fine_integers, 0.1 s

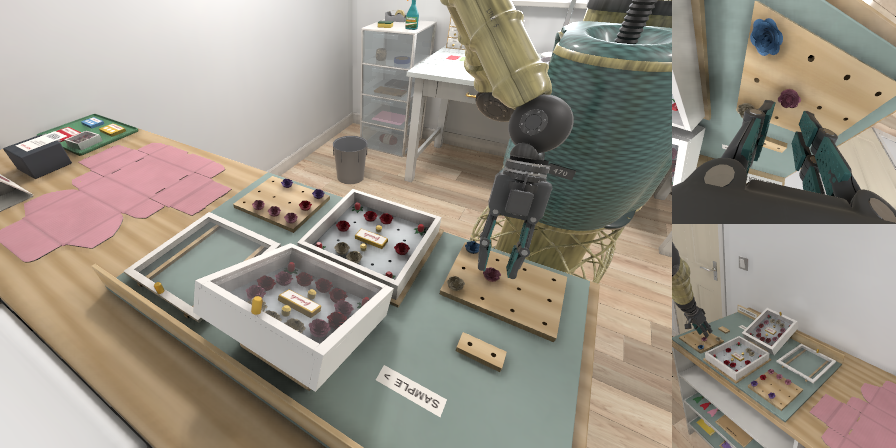R 635 9 81, 40 13 -91, -30 95 0, 35. Base. Camera 1130 94 528, -56 -53 -64, -67 74 -4
63475,945,8124,-4090,26797,910,3515,0,0,0

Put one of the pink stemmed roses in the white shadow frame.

63457,986,7668,-4090,26797,908,3515,-1,1,0
